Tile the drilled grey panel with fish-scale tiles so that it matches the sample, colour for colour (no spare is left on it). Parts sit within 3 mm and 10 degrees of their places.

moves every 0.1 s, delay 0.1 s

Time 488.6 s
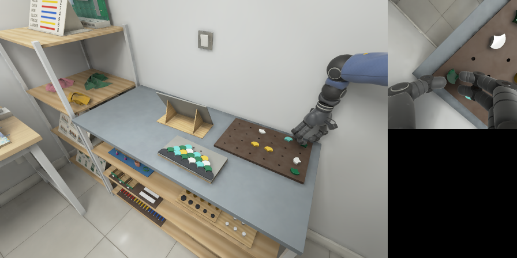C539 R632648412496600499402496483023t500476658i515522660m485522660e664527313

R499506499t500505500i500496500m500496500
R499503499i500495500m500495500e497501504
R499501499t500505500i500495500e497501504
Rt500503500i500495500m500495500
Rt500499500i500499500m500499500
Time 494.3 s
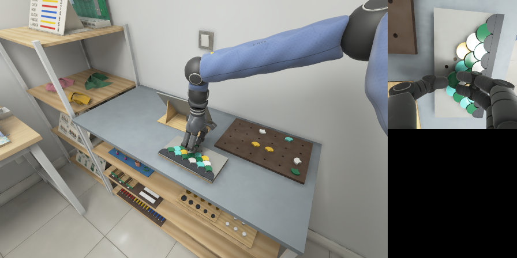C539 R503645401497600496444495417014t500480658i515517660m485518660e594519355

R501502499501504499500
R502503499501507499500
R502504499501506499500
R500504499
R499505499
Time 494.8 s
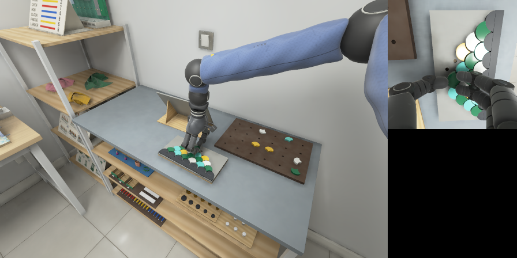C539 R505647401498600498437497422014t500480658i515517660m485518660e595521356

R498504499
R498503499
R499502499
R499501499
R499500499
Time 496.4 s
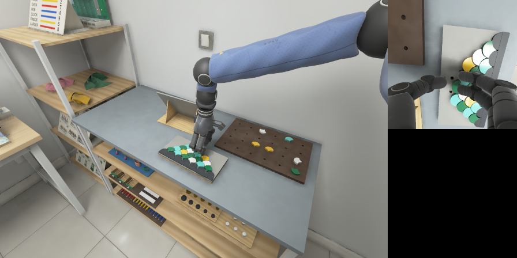C539 R514645400499600498450497413021t500477658i515520660m485521660e600517353

R554493492499475500500e538487480
R554493492500475500500e537487479
R555494492500476500500e535488478
R554496492499475499500e533490478
R554497492500475499500e532490477
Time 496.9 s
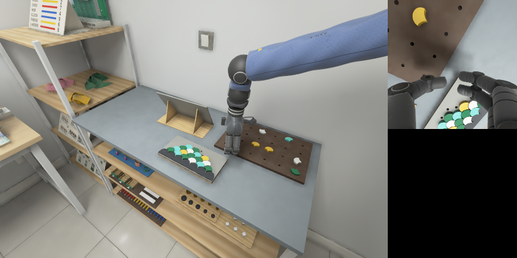C539 R543642396499600497493497400021t500477659i515521660m485521660e621509342

R555498492500475500500e537501477
R555498492500475500500e540510477
R555501491499475499500e538511477
R554500492500475499500e538515476
R554500492500475499500e536513474
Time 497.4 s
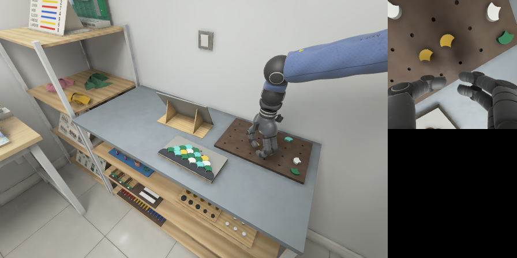C539 R573642392501600497539496408021t500477659i515521660m485521660e641509328

R555501491500476499500e530506474
R552500492500477499500e526503475
R548500493500478499500e529514476
R541500494500481499500e525516479
R534501494500484499500
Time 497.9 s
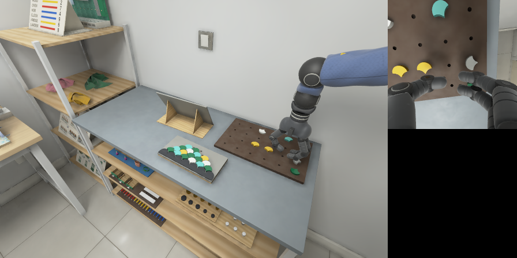C538 R601643388502600497574496433021t500477659i515521660m485521660e659514314

R523501496500488499500
R515500497500493499500
R508500498500496499500
R503500499
hold
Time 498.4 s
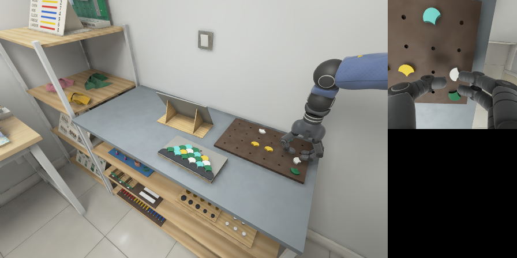C538 R611644387503600498584496446021t500477659i515521660m485521660e665516307

hold
R499498499
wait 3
R500504498
R501510497
R502513498
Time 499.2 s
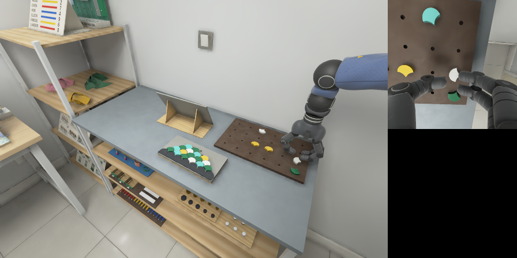C538 R611645387504600498584496446021t500477659i515521660m485521660e665516307

R501513498
R500511498
R499507499t500505500i500496500m500496500
R499503499i500495500m500495500
Rt500505500i500495500m500495500
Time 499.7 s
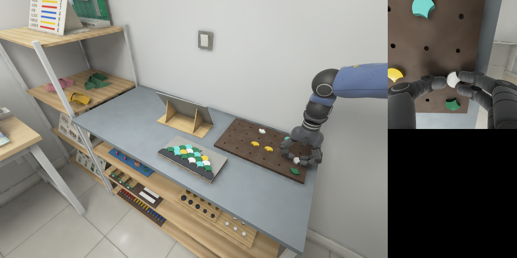C538 R612652386504600497584496446020t500478659i515521660m485521660e665520308

R499499499t500499500i500499500m500495500
Ri500499499m500499499
Rt500501498i500497498m500498498
Rt500504498i500496498m500498498
Rt500503499i500497499
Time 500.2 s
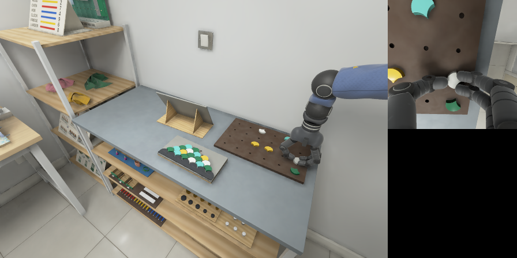C538 R612652386504600498584496446015t500480658i515518660m485517660e666520308

R499495499
R499490499
R499487499t500503499e499494499
R497486500e498493500
R491488501500503500500e496495503
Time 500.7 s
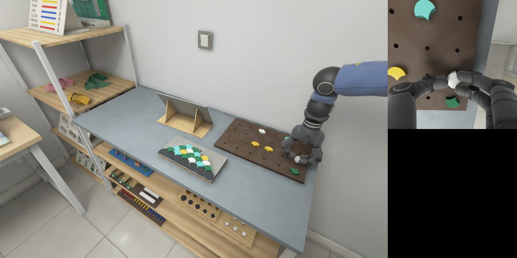C538 R612649386504600498584496446014t500480658i515518660m485517660e665519307

R483491501500508500500
R469492502500514500500
R457493503500518500500
R450494504499521500500t500504498i500496498m500497499
R448494504499523500500t500505498i500495498m500496499e475501528
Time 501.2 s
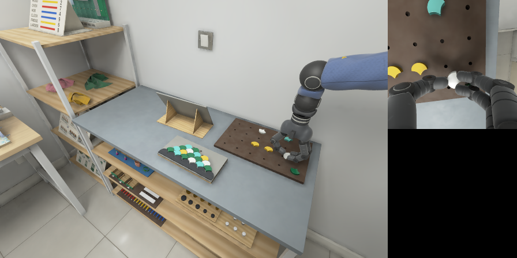C538 R597645388503600497570496428014t500480658i515518660m485517660e660517313

R447495504500524500500e475503527
R447496504500524500500e474505527
R447498504500524500500m500496498e473507527
R446498505500523500500e472508527
R447499504500523500500e472510526
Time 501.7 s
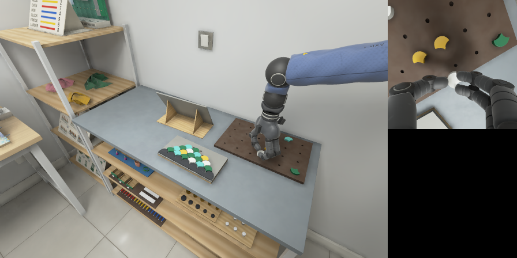C539 R570644390502600496532495405014t500480659i515517661m485517660e646518328

R447499504500524501500e472509524
R447499504500524501500
R447499504500524500500
R447500504500523500500
R447500504501523500500e463501521
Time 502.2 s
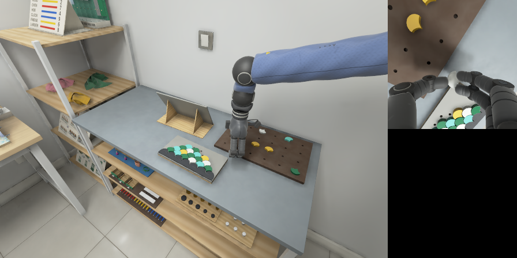C539 R542644393500600495488495401014t500480659i515517661m485517660e629522341

R449501503501523500500e461492518
R452500503500521500500e465497516
R460500503500518501500e473507514
R468500502500515501500
R476501501501511501500
